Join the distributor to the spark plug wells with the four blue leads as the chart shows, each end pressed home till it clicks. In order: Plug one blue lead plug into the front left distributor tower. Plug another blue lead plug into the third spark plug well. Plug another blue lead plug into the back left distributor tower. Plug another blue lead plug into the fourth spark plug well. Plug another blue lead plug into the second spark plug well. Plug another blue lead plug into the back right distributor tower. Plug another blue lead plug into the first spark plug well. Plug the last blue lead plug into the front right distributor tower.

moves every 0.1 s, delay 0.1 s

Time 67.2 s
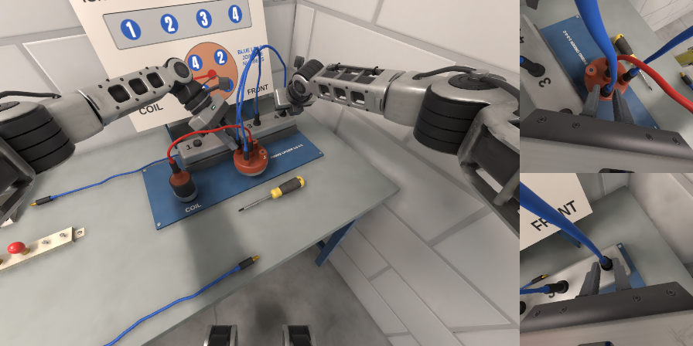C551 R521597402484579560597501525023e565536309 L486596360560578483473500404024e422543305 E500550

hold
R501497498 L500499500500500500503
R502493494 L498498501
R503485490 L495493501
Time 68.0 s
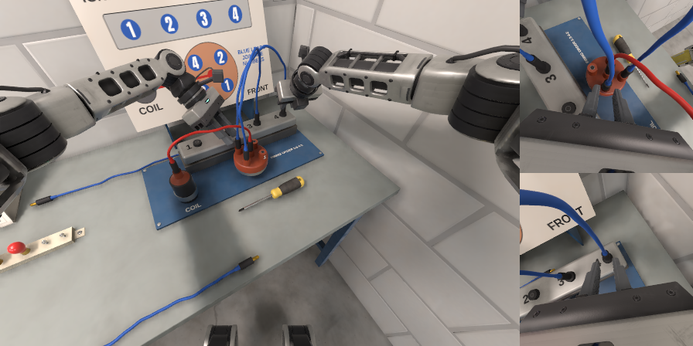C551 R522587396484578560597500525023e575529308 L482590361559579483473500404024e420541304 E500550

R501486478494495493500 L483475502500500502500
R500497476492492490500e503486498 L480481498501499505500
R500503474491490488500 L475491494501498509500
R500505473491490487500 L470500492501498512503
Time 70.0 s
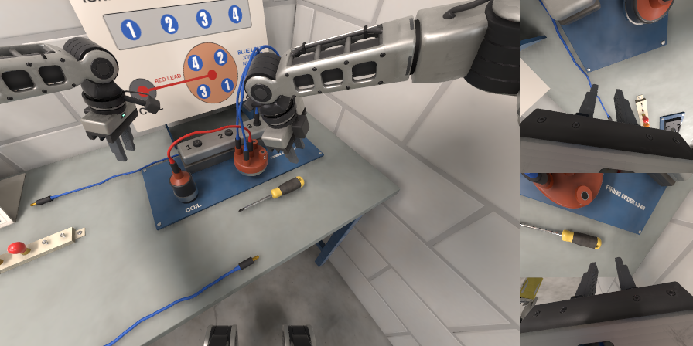C551 R524588342539591513540471587032e566514309 L416590344480598494494493400030e391523286 E500550

R500501496498499498500 L496500499
R500500499
R500500501500500500500
hold
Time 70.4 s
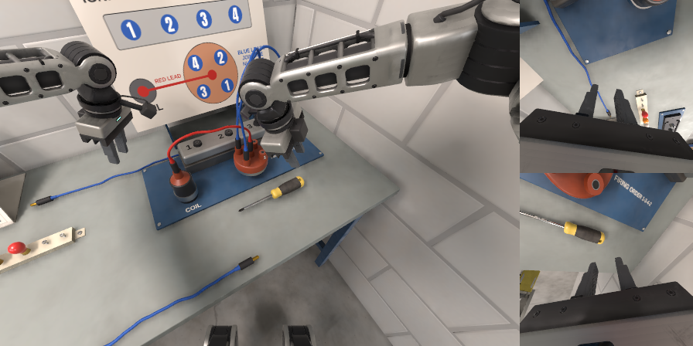C551 R524589340542590511536473589032e564515309 L413590343475597494495492400030e390523285 E500550

B497500504
B490500516
R500499499 B481499532
R499499498 L498500498 B472499547
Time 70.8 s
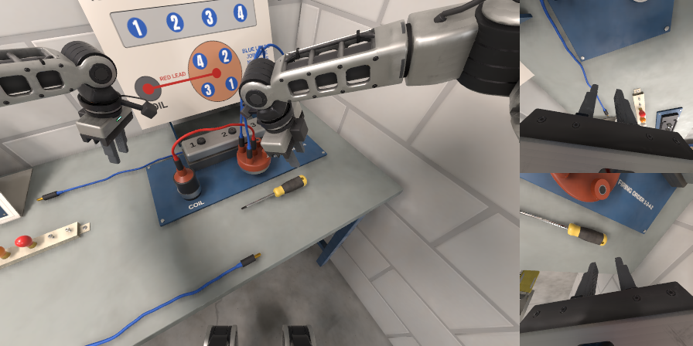C551 R524589340542590511536473589032e565514309 L413590342475597494495492400030e390523287 E500550

R498499499 L498500498 B464498559
B460498567
L499499499 B458497570
B460498567
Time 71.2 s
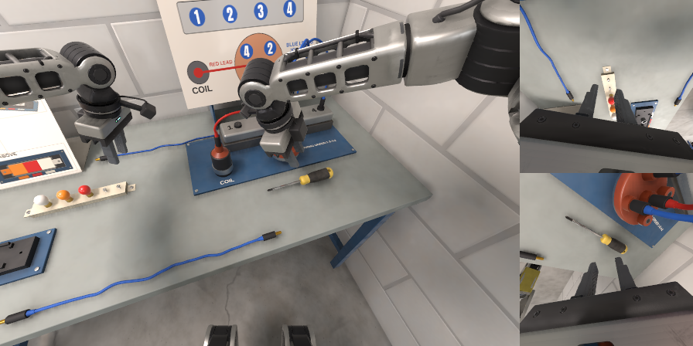C551 R524589340542590511536472589032e566515310 L413590342476597494495492400030e392523290 E500550

B464498560
B471498550
B480499536
L502500501 B490500518
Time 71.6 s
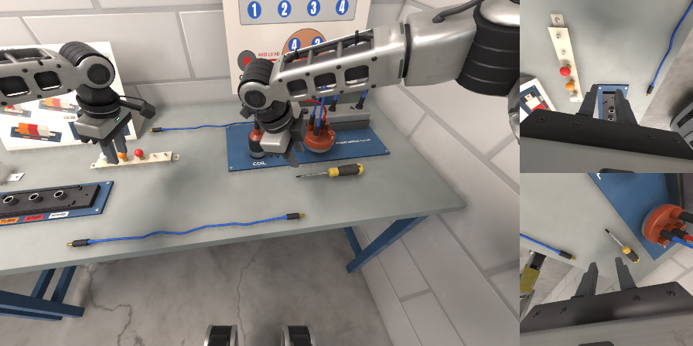C551 R524589340542590511536472589032e565515310 L413590343476597494495493400030e391523288 E500550

R501501501 L502501502
R502501501 L502501502
hold
hold
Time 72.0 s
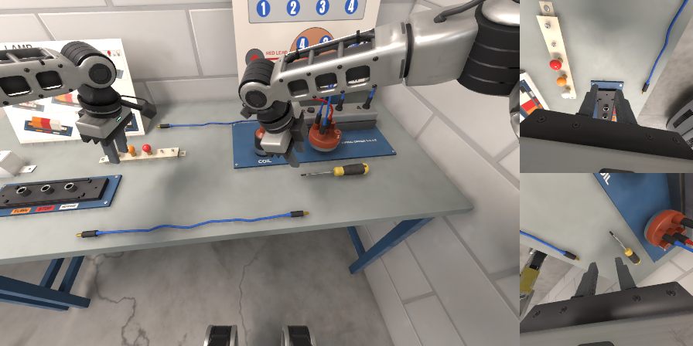C551 R524589340542590511536472589032e564515309 L413590343476597494495492400030e390523285 E500550

hold
hold
L500500499
R500502497499499498500 L498502495500500502500
R501505494497497496500 L495505490501499505500
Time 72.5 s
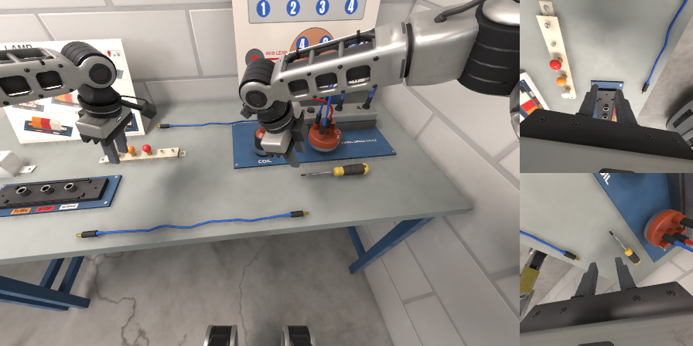C551 R524589340542590511536472589032e564515309 L413590342476597494495492400030e390523285 E500550

R501510489495494493500 L491509482501498510500
R501513485493492490500 L487512474501497513500
R501515482492490488500 L485514470501497515500
R501516481492490488500 L484515468501497516500
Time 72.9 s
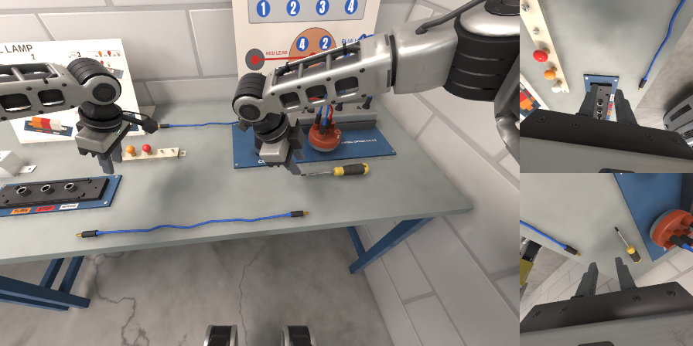C551 R525592336550586509526475593032e560517310 L410593335463593494498493400030e387524283 E500550

R502516481492490488500 L484515468501496516500
R502515481491490488500 L484515468501496516500
R501515482491490487500 L484514467501497517500e499505499
R501515482492490487500e478514499 L485514468501497517500
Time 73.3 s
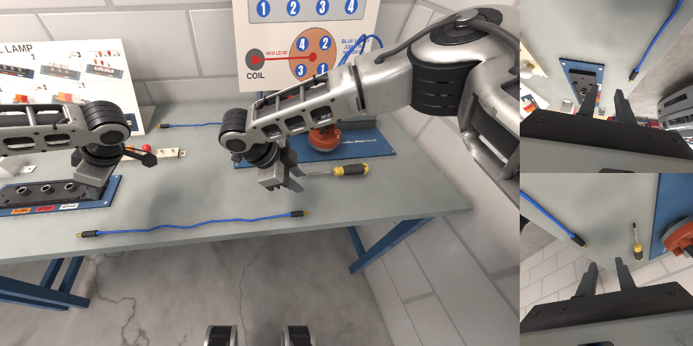C551 R526599328564577507508484598032e552522310 L403600322443582494505496400030e385527280 E500550

R501515483492491488500e479512497 L486513470501497515500
R501513485493492490500 L487512471501497514500e501512500
R501511488494493492500 L490510478500497511500
R501507492496495494500 L494506486500498507500
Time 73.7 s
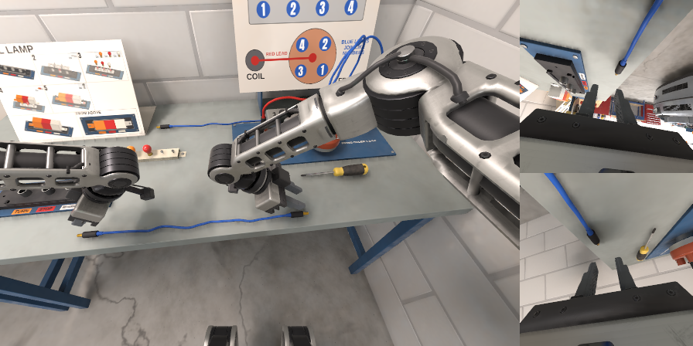C551 R526606321575565508493496600032e544529309 L397606308426567492510499400030e386531280 E500550

R500503496 L497502493
L499501497500500501500
L500500500
hold
